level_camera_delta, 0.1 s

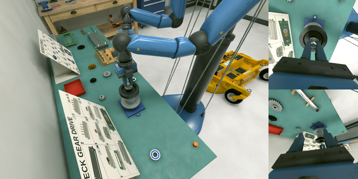R -79 459 749, -5 82 -57, 100 0 -8, 64. L -65 474 466, 0 100 0, 90 0 43, 18. Base. Camera 673, -5 75 66, 100 7 0

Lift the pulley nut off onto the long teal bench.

R500500500 L500501500500498500482 B500500500
